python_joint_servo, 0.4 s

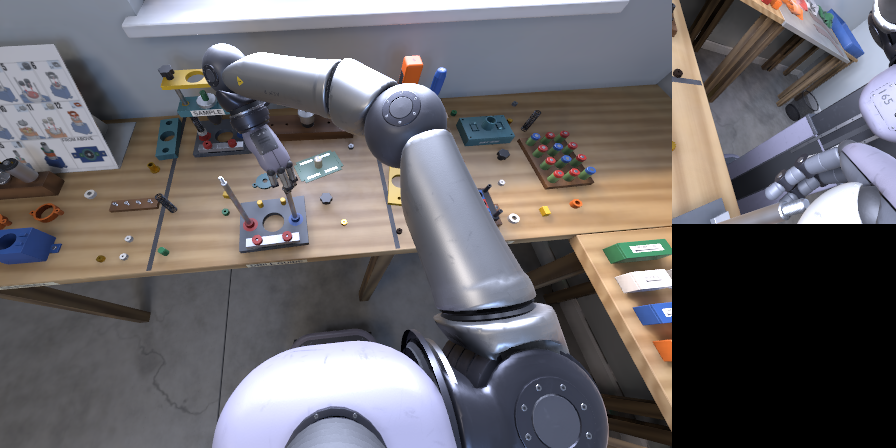R joints 105 -5 70 56 133 113 31, 444 66 186, 1 1 -100, -89 -46 -1, 23, tips 13 21 104, 19 57 106, 5 57 105, -8 34 55. Torso joints 814. Base. Head -6 63. Camera 115 -7 616, 45 -5 -89, -10 -99 0
arm.servo_j([1.830, -0.086, 1.214, 0.984, 2.320, 1.965, 0.543])
arm.gripper.move(0.023)
arm.move_thumb(0.013, 0.021, 0.104)
arm.move_index(0.019, 0.057, 0.106)
arm.move_middle(0.005, 0.057, 0.105)
arm.move_ring(-0.008, 0.034, 0.055)
torso.move(0.814)
base.move(0.000, 0.000, 0.000)
head.move(-0.100, 1.098)

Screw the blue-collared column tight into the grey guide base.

arm.servo_j([2.071, -0.140, 1.071, 1.363, 2.007, 1.801, -0.337])
arm.gripper.move(0.024)
arm.move_thumb(0.012, 0.021, 0.104)
arm.move_middle(0.005, 0.058, 0.105)
arm.move_ring(-0.009, 0.034, 0.055)
head.move(-0.099, 1.096)
